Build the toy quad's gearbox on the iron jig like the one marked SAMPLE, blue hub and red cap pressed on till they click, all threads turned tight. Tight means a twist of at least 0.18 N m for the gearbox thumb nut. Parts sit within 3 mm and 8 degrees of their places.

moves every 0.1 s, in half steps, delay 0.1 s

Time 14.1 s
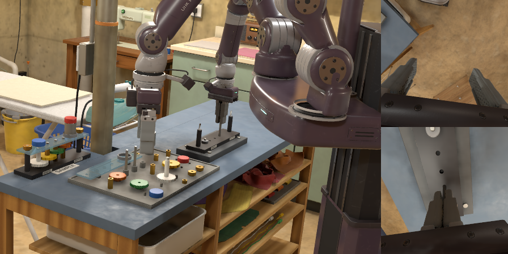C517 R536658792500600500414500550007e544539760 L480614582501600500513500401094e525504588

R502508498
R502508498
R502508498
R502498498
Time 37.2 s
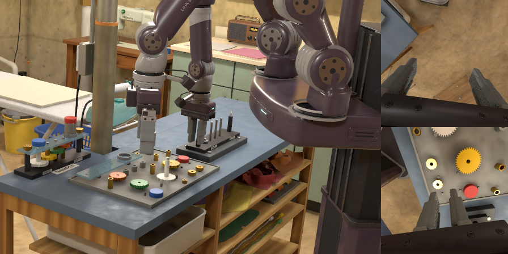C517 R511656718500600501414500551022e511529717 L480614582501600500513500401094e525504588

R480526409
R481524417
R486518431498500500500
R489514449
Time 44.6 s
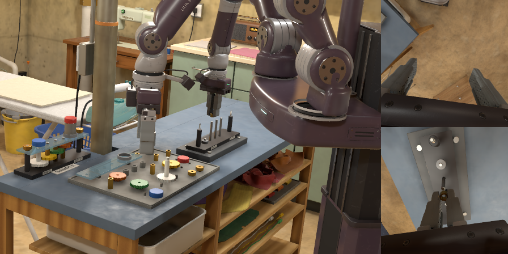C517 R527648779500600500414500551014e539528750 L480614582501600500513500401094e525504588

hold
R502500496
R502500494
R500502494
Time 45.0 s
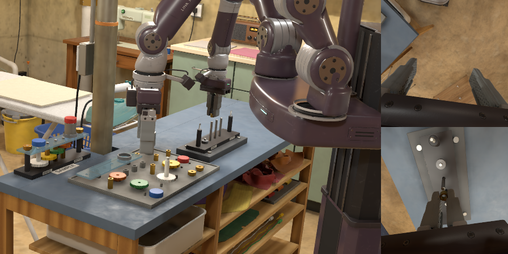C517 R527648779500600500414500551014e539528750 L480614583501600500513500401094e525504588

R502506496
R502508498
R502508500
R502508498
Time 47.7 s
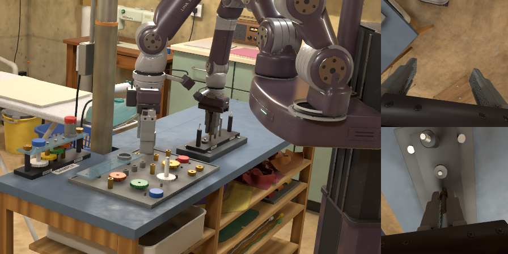C517 R527665778500600500414500551014e536542755 L480614582501600500513500401094e525504588

R502518500
R502512498
hold
hold
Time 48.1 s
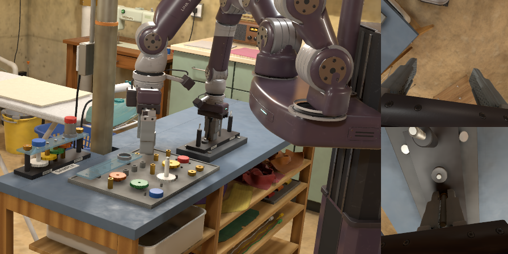C517 R527669778500600500414500551014e536546756 L480614582501600500513500401094e525504588

R502498498
hold
hold
hold
R502498498500500500510
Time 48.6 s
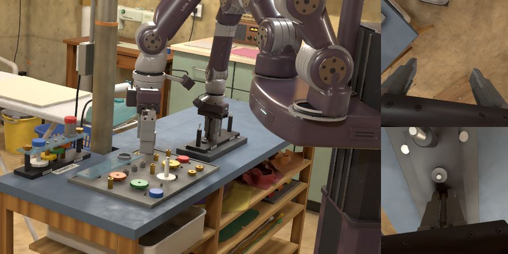C517 R527669778500600500414500551014e536546756 L480614582501600500513500401094e525504588

hold
hold
hold
R502490498
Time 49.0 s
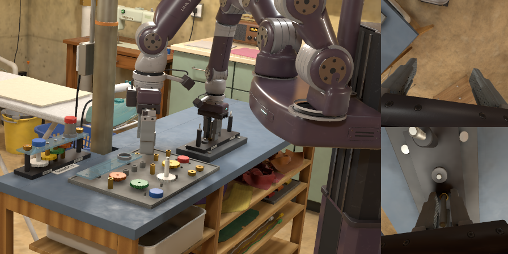C517 R527669778500600500414500551024e536546756 L480614582501600500513500401094e525504588

R502472498
R502450498
R500428498
R498414496
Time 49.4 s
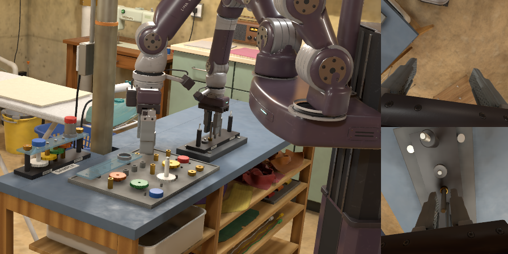C517 R527662778500600500414500551024e536541755 L480614582501600500513500401094e525504588

R495406492500500500500
R481418479
R459450455
R440482438
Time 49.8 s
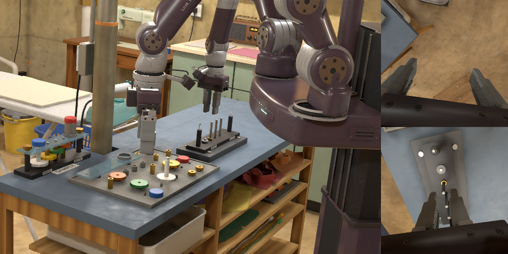C517 R524644774500600501414499551024e537525748 L480614582501600500513500401094e524504588

R432508433
R430522431
R432526431
R432526431
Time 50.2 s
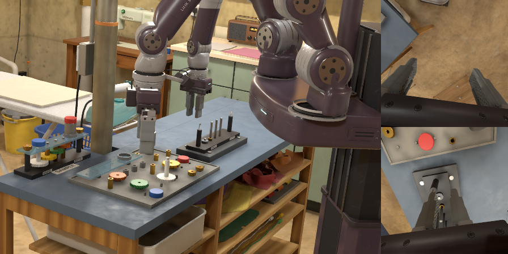C517 R508646760500600501414500551024e526524740 L480614582501600500513500401094e525504588

R432526431
R432526429
R432526429
R436530434
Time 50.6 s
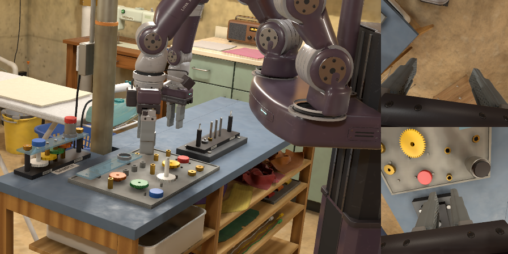C517 R493652745500600500414500551024e513529731 L480614582501600500513500401094e525504588

R444534444500500502500
R459536457
R478536474
R491530487
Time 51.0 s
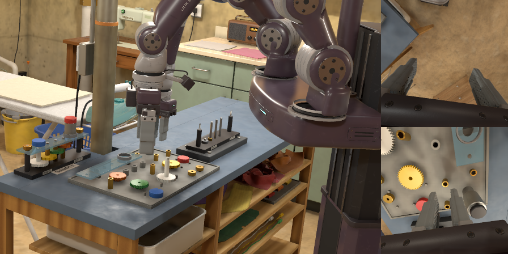C517 R482660735501600500414500551024e503536723 L480614582501600500513500401094e525504588

hold
hold
R502498498
hold
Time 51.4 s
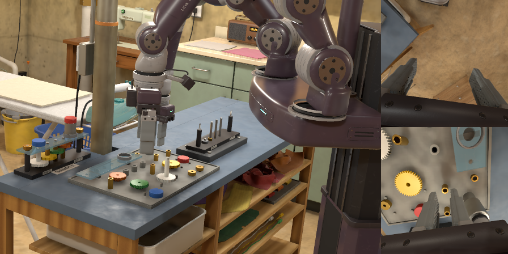C517 R481663734500600500414500551024e501540723 L480614582501600500513500401094e525504588

R502506500
R504522502
R504536504
R504544504
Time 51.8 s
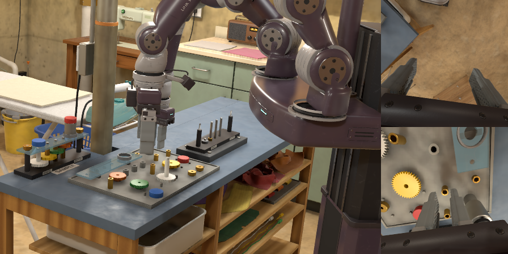C517 R481667734500600500414500551024e501542723 L480614582501600500513500401094e525504588

R504542502
R504530498
R502518498
hold
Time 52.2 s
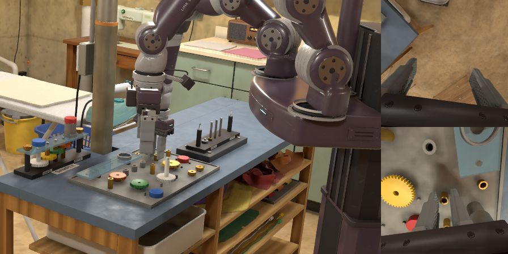C517 R482675735500600500414500551024e499550725 L480614582501600500513500401094e525504588

hold
hold
R502498498500500500477
hold
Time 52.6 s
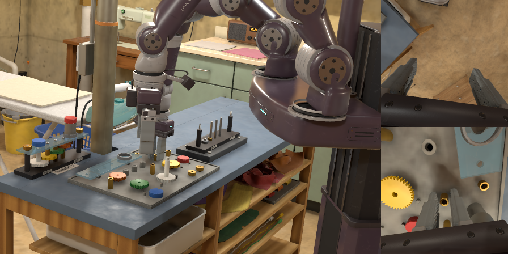C517 R482676735500600500414500551024e499551725 L480614582501600500513500401094e525504588

hold
hold
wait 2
R502476500
R502452500
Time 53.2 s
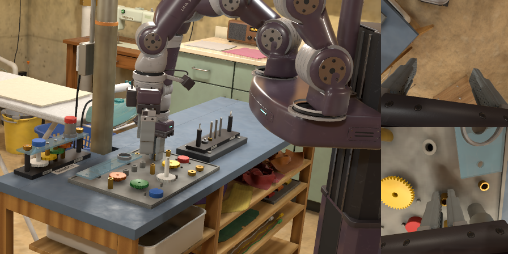C517 R482675735500600500414500551014e499551725 L480614582501600500513500401094e525504588

R502432498
R504416500
R517412511
R532418528
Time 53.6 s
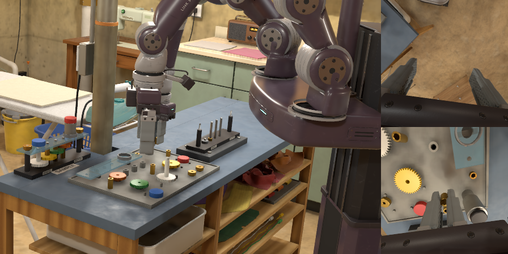C517 R482659735499600501414499551014e502538723 L480614582501600500513500401094e525504588

R551440547
R564462562
R572478569
R574488571
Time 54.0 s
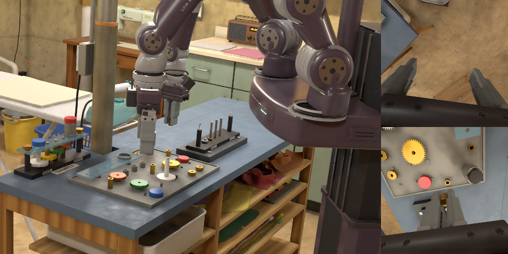C517 R493648747499600500414499551014e513526728 L480614582501600500513500401094e525504588

R574490571
R574490571
R574490571
R574490571
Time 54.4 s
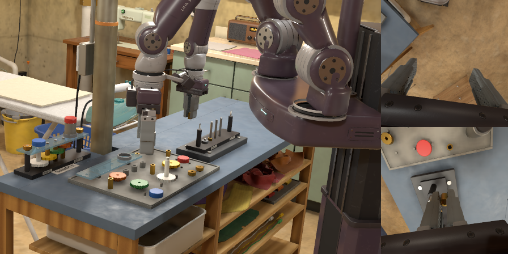C517 R509646763499600500414500551014e524525739 L480614582501600500513500401094e525504588

R574490571
R572490569
R568492563
R559498554
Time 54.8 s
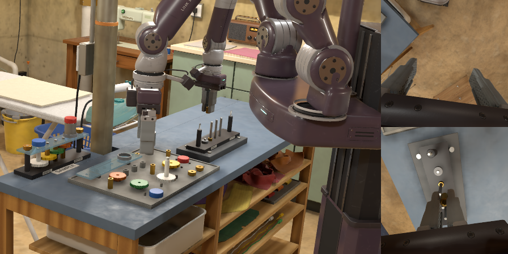C517 R524644778500600500414500551014e536525747 L480614582501600500513500401094e525504588

R538512535
R519524515
R508516505
R504504500
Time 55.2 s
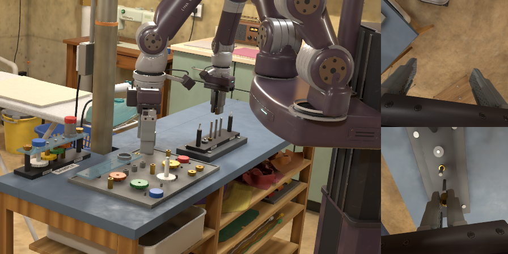C517 R531647785500600500414500551014e542529752 L480614582501600500513500401094e525504588

hold
hold
hold
R502500498
R502502498
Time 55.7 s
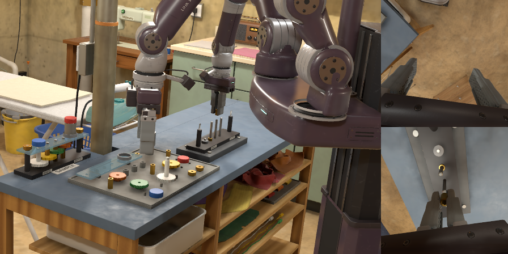C517 R531648785500600500414500551014e542529752 L480614582501600500513500401094e525504588

R502504498
R502506498
R502508498
R502508498
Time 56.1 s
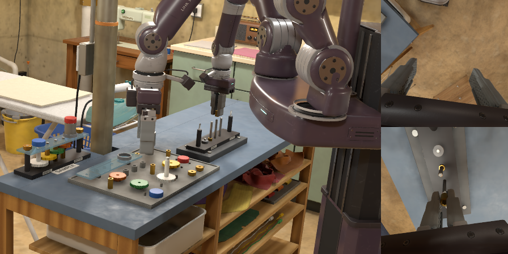C517 R531649785500600500414500551014e542530753 L480614582501600500513500401094e525504588

R502506498
R502506496
R502508496
R502508498
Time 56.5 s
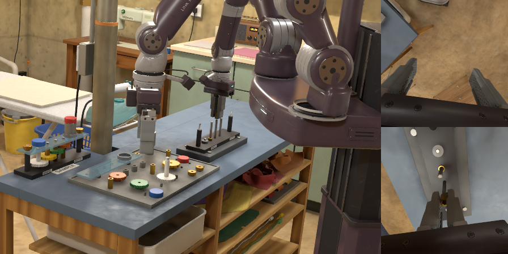C517 R531651785500600500414500551014e541532754 L480614582501600500513500401094e525504588

R502508498
R502506500
R502502500
hold
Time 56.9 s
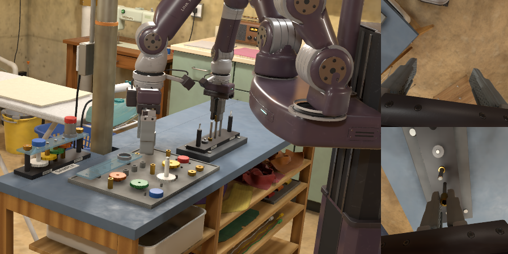C517 R531653785500600500414500551014e541534754 L480614582501600500513500401094e525504588

hold
R502508496
R502520498
R502528498
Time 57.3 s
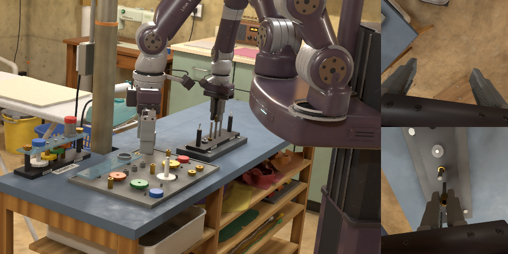C517 R531654785500600500414500551014e541535755 L480614582501600500513500401094e525504588

R502532500
R502536498
R502536498
R502532498
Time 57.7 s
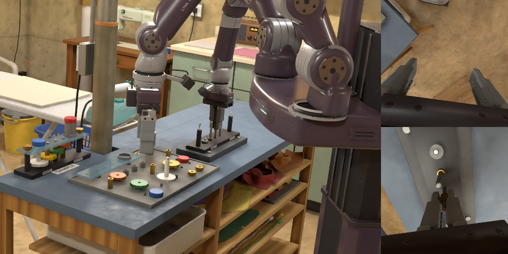C517 R531662785501600500414501551014e540541757 L480614582501600500513500401094e525504588

R502524498
R502516498
R502510500
R502504500
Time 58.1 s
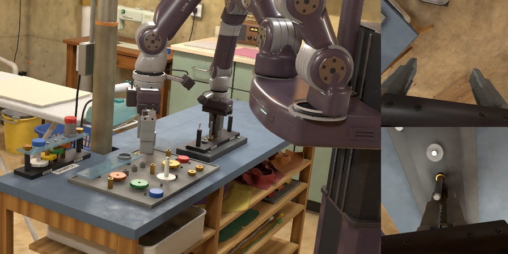C517 R531668785501600500414500551014e540547758 L480614582501600500513500401094e525504588

hold
hold
R502500498500500502510
hold
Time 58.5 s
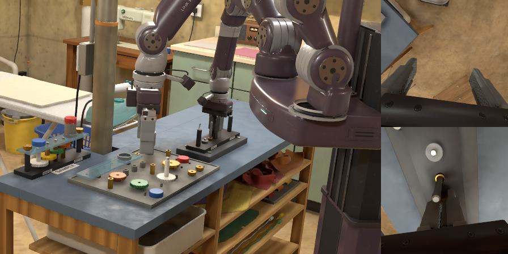C517 R531669785500600500414500551014e540548758 L480614582501600500513500401094e525504588

R502498498500500500500
hold
R500486498
R500464498
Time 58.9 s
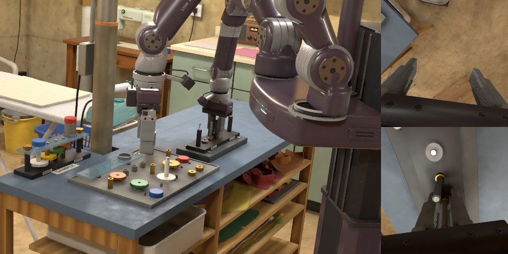C517 R532669785500600500414500551024e540548758 L480614582501600500513500401094e525504588

R502438498
R502418498
R499408492498494502500
R489406479498484502500
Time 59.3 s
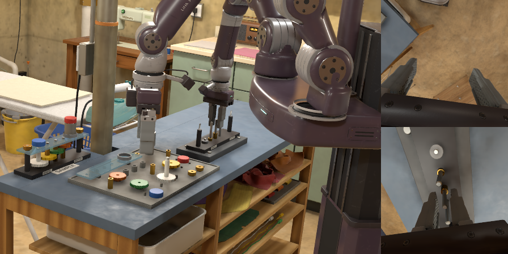C517 R531657785500600501414499551024e541537755 L480614582501600500513500401094e525504588

R477426458498476500500
R460462431498470498500
R447494414500466500500
R446512410500466500500
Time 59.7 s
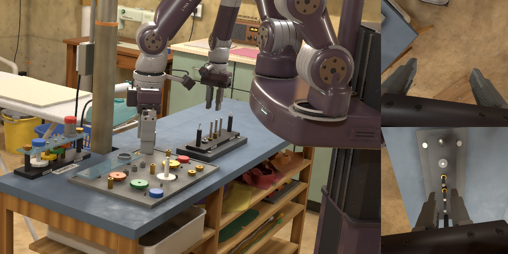C517 R526642776500600500407499536024e538523746 L480614582501600500513500401094e525504588

R448518410498468500500
R448520412498468502500
R448520410498466502500
R448520410498466500500
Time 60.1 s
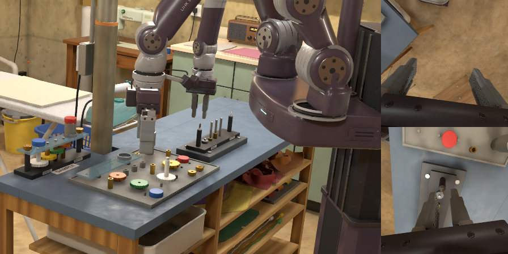C517 R513646757500600501401500512024e527522738 L480614582501600500513500401094e525504588

R446520410498468500500
R446520410498468502500
R448520410498466502500
R448520410500466502500
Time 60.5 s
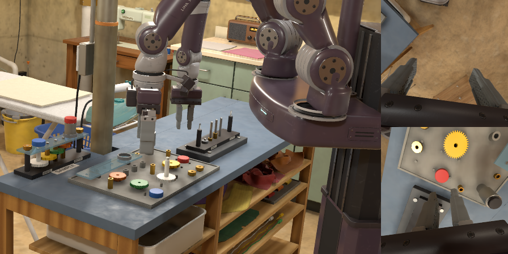C517 R501650737500600500401500486024e514525727 L480614582501600500513500401094e525504588

R446520412500466502500
R446520412498466502500
R449520415498470500500
R451520423498472502500
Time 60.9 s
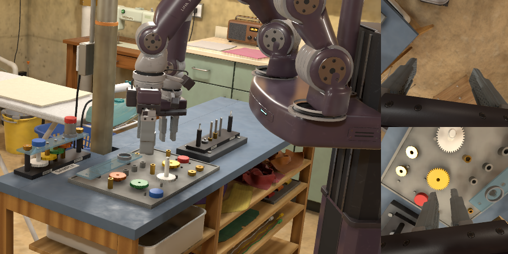C517 R489655718500600500408500461024e503530712 L480614582501600500513500401094e525504588

R462520439498476502500
R479524461500482502500
R489520479500488502500
R497510492
